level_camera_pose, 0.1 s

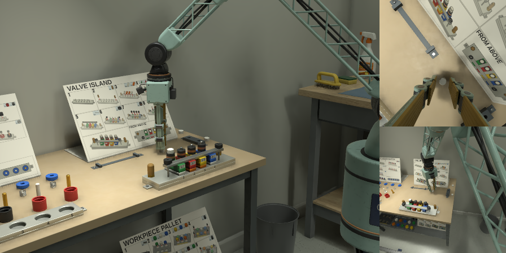R -120 579 1762, -1 100 0, 8 0 100, 38. Base. Camera 621, -1 28 96, 100 2 0
R470645691499600500508500600038 B500500500

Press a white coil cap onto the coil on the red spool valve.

R470648691499600500508500600038
